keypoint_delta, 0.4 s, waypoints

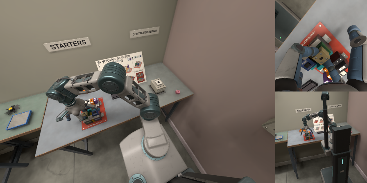R -372 595 279, -1 100 2, -39 -2 92, 25, tips 0 -21 156, 97 0 156, 0 22 156, -97 0 156. Base. Camera 697, 0 78 63, 100 0 0

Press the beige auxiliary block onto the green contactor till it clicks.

R500499500498500504502501496t500499500i501500500m500502500r500500500
